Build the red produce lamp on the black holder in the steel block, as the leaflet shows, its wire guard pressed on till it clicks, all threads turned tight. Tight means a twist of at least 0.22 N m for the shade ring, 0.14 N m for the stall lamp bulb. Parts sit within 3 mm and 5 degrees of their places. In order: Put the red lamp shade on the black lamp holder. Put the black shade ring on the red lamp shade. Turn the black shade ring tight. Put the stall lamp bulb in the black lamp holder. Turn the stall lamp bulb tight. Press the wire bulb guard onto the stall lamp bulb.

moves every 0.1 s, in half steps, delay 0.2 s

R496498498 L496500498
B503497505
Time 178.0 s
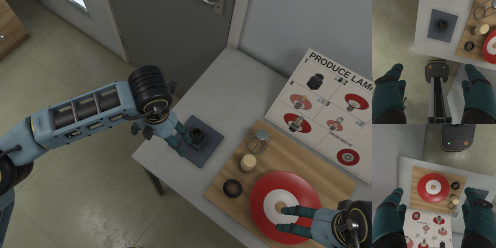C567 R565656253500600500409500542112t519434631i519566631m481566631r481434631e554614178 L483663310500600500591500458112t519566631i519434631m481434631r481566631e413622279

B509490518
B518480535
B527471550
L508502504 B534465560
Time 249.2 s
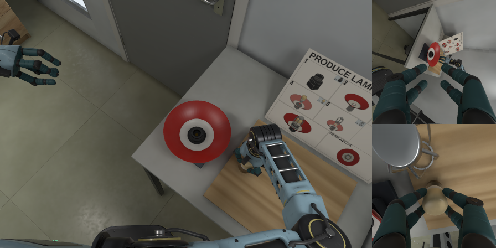C567 R550725312501600500565500424026t519480631i519523631m481523631r481480631e552631245 L407661357586551497551414500026t518521631i519479631m481479631r481521631e337637285

R494470500500492500500
R490444503500480500500
R475422511500450500500
R463414518500420500500t500509497i500486496m500486496r500512496
R454412523500398500500t500510497i500484495m500484495r500514495
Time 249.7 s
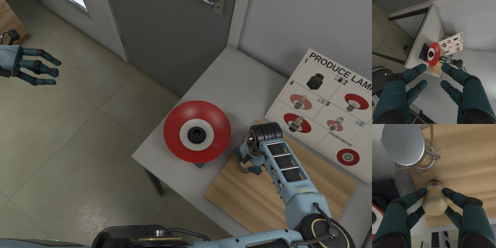C567 R549722312501600500568500427025t519481631i519522631m481522631r481480631e553629245 L407661357586551497551414500026t518521631i519479631m481479631r481521631e337637285

R450412524500388500500t500511496i500483494m500483494r500515494
R447416527498386501500
R442422528498386501500
R435436532498386501500r500515495
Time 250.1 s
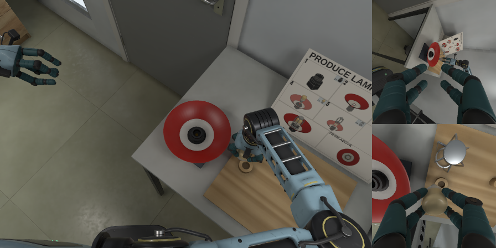C567 R543708316501600501595499469025t519481631i519522631m481522631r481480631e555622246 L407661357586551497551414500026t518521631i519479631m481479631r481521631e337637285

R429454537498384501500
R420474542500384500500
R415490546500386500500
R411506547500386500500
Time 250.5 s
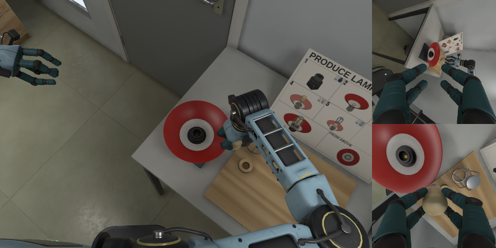C567 R533697321500600501594500533024t519481631i519522631m481522631r481481631e554624249 L407661357586551497551414500026t518521631i519479631m481479631r481521631e337637285

R411518547501386502500
R416528543501390502500
R423532539501396502500
R438532532500416500500
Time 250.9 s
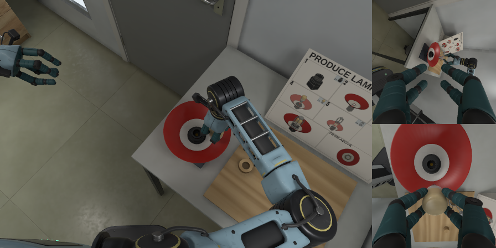C567 R521696328500600500562500579024t519481631i519522631m481522631r481481631e548634258 L407661357586551497551414500026t518521631i519479631m481479631r481521631e337637285

R453528522500438500500
R473520512500464500500
R487510503503482500500
hold
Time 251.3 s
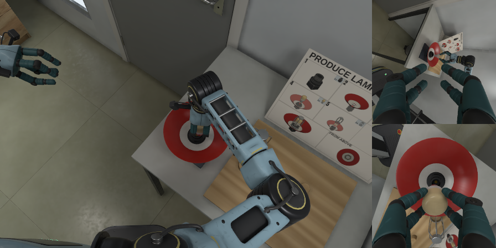C567 R508702335499600500507500600024t519481631i519522631m481522631r481481631e541639266 L407661357586551497551414500026t518521631i519479631m481479631r481521631e337637284

hold
hold
hold
hold
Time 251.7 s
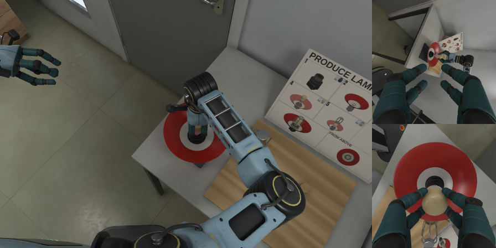C567 R507704336499600501499499600024t519481631i519522631m481522631r481481631e540640267 L407661357586551497551414500026t518521631i519479631m481479631r481521631e337637284

hold
R502498499
hold
hold
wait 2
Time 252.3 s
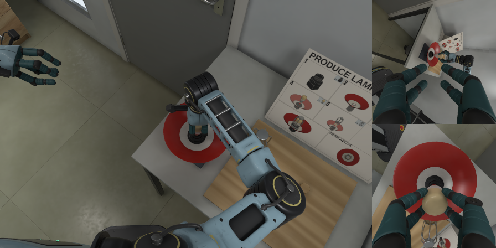C567 R507704336499600501499499600024t519481631i519522631m481522631r481481631e540640267 L407661357586551497551414500026t518521631i519479631m481479631r481521631e337637284

R499504498
R499508498t499510497i501483494m501483494r501515495
R499512498
R500510497
R500510497
R500510497
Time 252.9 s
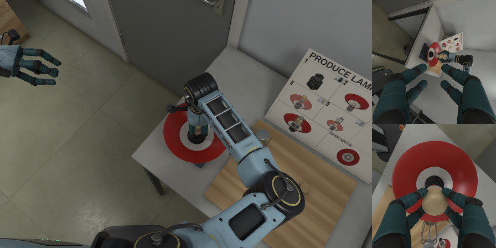C567 R507705336499600501499499600024t519481631i519522631m481522631r481481631e540640267 L407661357586551497551414500026t518521631i519479631m481479631r481521631e337637284

R500512497
R500512497
R499512498
R499512498t499509497i501485495m501485495r501513495
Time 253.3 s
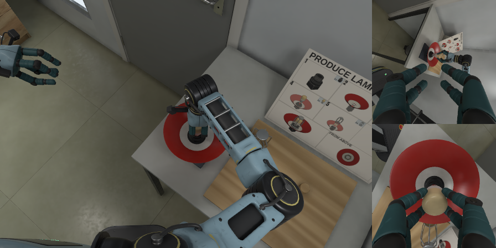C567 R507707336499600501499499600025t519481631i519522631m481522631r481480631e540641267 L407661357586551497551414500026t518521631i519479631m481479631r481521631e337637284

R500498497t499511497i501484495m501483494r501515495
Ri501484495m501483494r501515495
Ri501484495m501483494r501515495
Ri501484495m501483494r501515495
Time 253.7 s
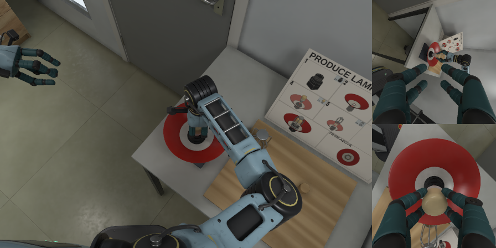C567 R507708336499600501500499600025t519481631i519522631m481522631r481480630e539641267 L407661356586551497551414500026t518521631i519479631m481479631r481521631e337637285

Ri501484495m501483494r501515495
Ri501484495m501483494r501515495
R499500498500510500500t500507498i501489497m501488496r501510497
R499500498500550500500i501489497m501488497r501510497
